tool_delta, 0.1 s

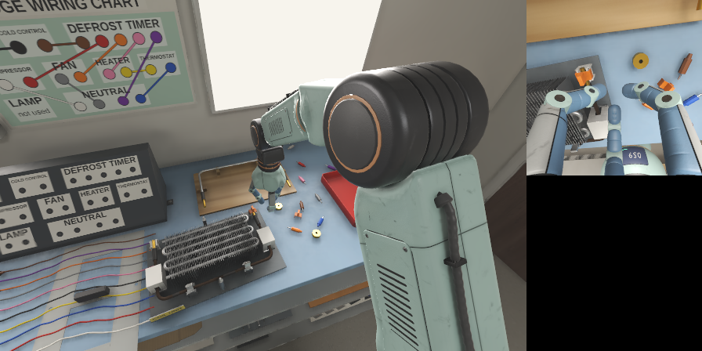R 15 553 465, 0 100 0, 95 0 -32, 24, tips 0 -20 147, 17 10 147, -18 10 146. Base. Camera 633, 0 69 72, 100 0 0

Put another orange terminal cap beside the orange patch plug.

R490464503501500483501t500499499i500500499m501500500 B500500500
